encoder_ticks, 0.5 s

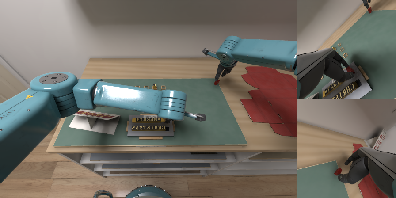R joints 99 35 -115 67 61 -69 98, 642 -369 73, 0 0 -100, 58 -81 0, 23, tips 15 21 124, 15 73 125, 7 44 75. L joints 80 2 -95 101 41 -94 101, 414 -76 56, -9 -2 -100, -100 0 9, 8, tips 15 -31 125, 15 -63 126, 7 -44 65. Torso joints 309. Base. Head 0 52. Camera 143 0 518, 62 0 -78, 0 -100 0
3171,2450,743,2806,2745,1260,3166,23,15,21,124,15,73,125,7,44,75,2954,2066,973,3200,2510,981,3192,8,15,-31,125,15,-63,126,7,-44,65,309,0,0,2048,2047,2635

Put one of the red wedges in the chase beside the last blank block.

3171,2450,743,2805,2745,1260,3166,22,15,21,124,15,72,125,6,43,74,2950,2056,936,3234,2438,954,3241,0,15,-39,123,16,-55,124,7,-44,65,309,0,0,2048,2045,2635
